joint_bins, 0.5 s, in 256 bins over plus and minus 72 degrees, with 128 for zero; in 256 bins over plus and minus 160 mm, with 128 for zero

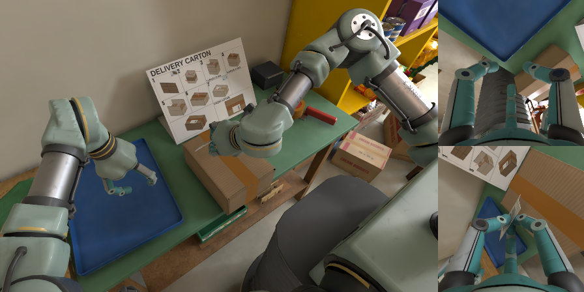R joints 120 -4 -103 108 -138 99 84, 490 105 224, 69 2 -72, -72 -1 -69, 0, tips 0 -8 146, 5 2 144, -6 3 144. L joints 116 56 -104 90 -104 113 -22, 499 337 223, 0 -18 -98, 94 -32 6, 50, tips 0 32 147, 29 -16 147, -29 -16 147. Torso joints 271. Base. Camera 125 335 733, 52 -35 -78, -57 -82 -2

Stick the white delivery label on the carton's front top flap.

124 127 125 132 123 128 134 37 128 128 128 128 128 128 128 128 128 125 124 130 130 127 125 139 89 128 128 128 128 128 128 128 128 128 128 128 128 128
